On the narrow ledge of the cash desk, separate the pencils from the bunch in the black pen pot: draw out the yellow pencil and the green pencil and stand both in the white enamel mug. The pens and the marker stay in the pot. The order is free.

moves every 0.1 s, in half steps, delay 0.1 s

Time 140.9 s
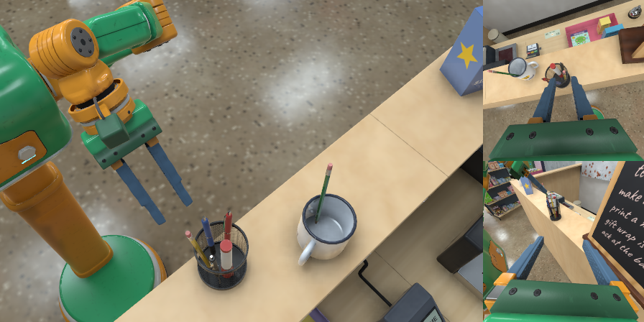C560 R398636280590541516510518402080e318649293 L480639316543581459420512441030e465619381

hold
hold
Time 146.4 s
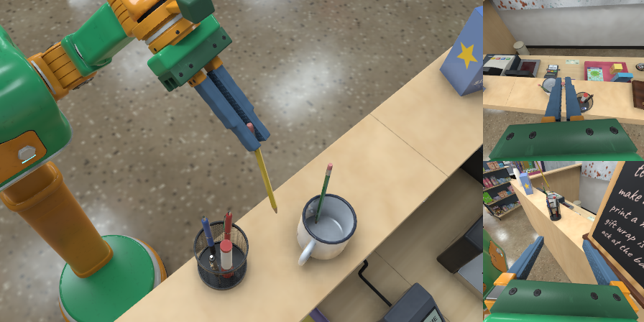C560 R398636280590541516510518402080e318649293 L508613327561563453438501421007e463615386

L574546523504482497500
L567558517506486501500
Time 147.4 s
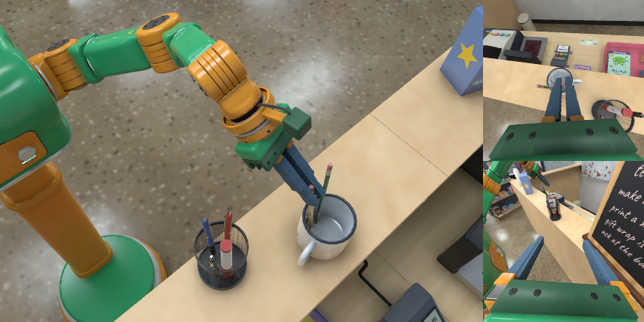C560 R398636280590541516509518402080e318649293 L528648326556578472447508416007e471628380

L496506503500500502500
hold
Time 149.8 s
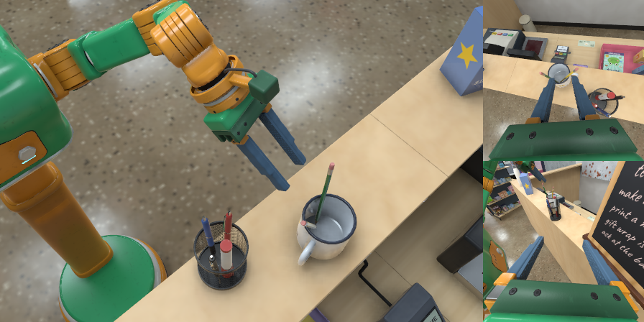C560 R398636280590541517510518402080e318649293 L517637331558576470449506414035e470623387

L434490538495490507500e490486531
R500500502 L456496525497494507500e490486520
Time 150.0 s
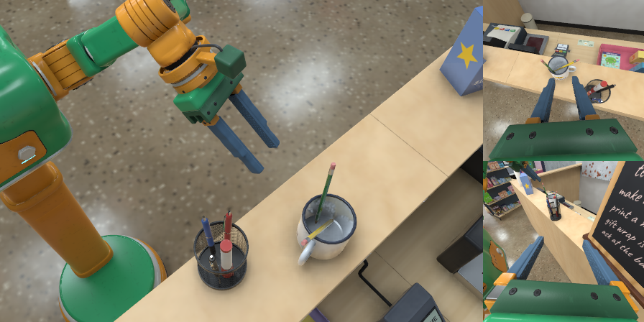C560 R398636281590541517510518402080e318650293 L508634336559575470452502412035e469622392

L480502512
hold
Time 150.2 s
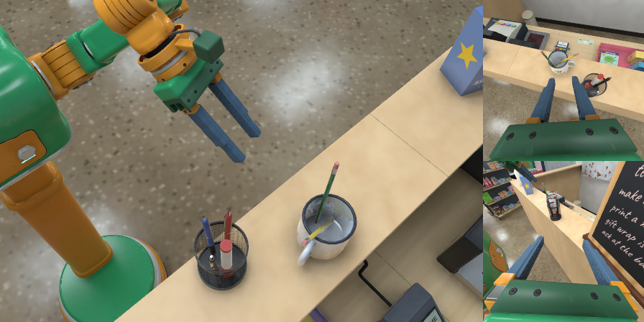C560 R398636281590541517510518402080e318650293 L503633338558576470454500411035e468621395

hold
hold
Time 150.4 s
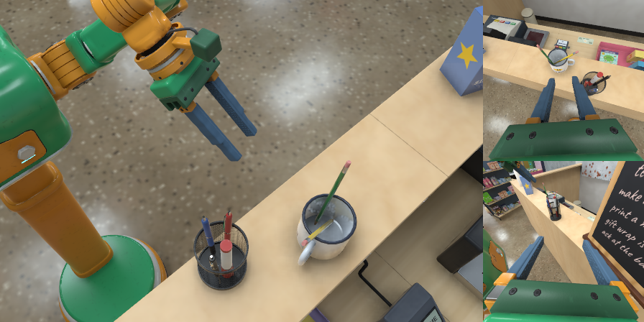C560 R398636280590541516510518402080e318649293 L502633338558576470454500411035e468620395

hold
hold
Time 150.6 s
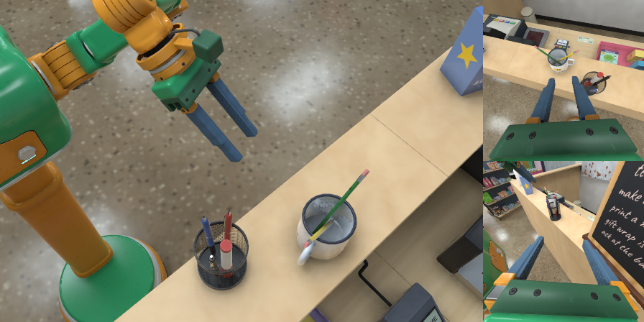C560 R398636280590541516510518402080e318649293 L503634338557577471454500411035e468620395

hold
hold
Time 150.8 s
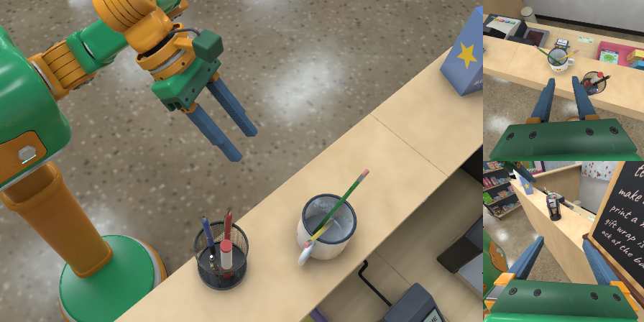C560 R398636280590541516510518402080e318649293 L502633338557577471454500411035e468620395

hold
hold
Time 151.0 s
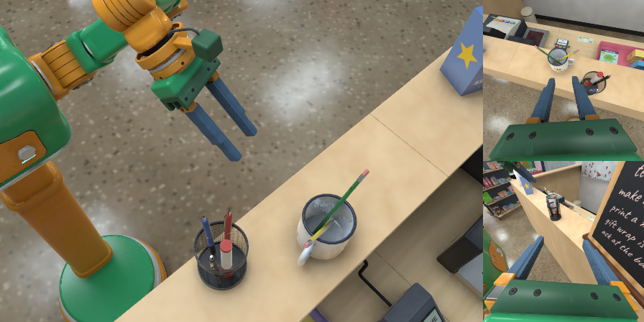C560 R398636281590541516510518402080e318649293 L502633338557577471454500411035e468620395

hold
hold
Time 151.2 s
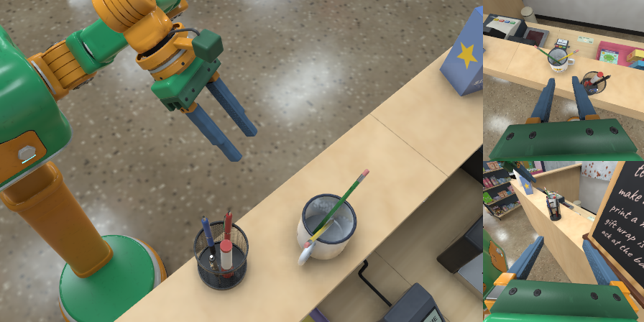C560 R398636280590541516509518402080e318649293 L502633338557577471454500411035e468620395

hold
hold
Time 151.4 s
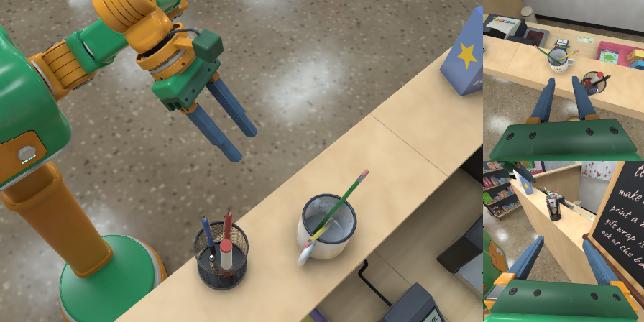C560 R398636280590541516510518402080e318649293 L502634338557577471454500411035e468620395

hold
hold
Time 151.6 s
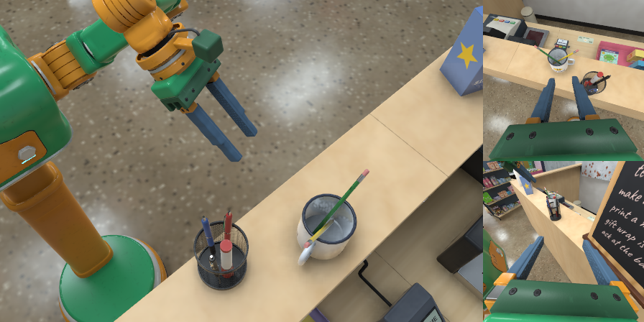C560 R398636280590541516510518402080e318649293 L502633338557577471454500411035e468620395

done
